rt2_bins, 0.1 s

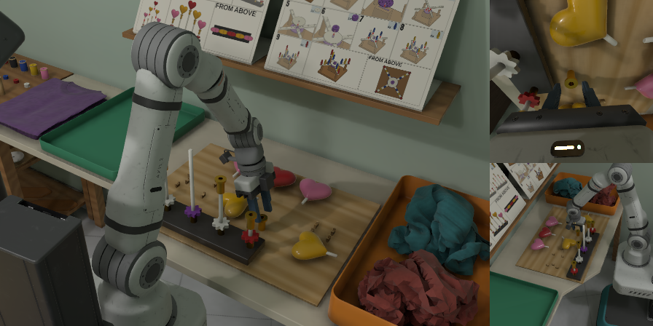R 434 -127 844, -4 -26 -97, 99 -17 0, 41. Base. Camera -497 -480 1685, 75 33 -57, 41 -91 2

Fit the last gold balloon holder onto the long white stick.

0 128 128 124 128 128 128 160 128 128 128
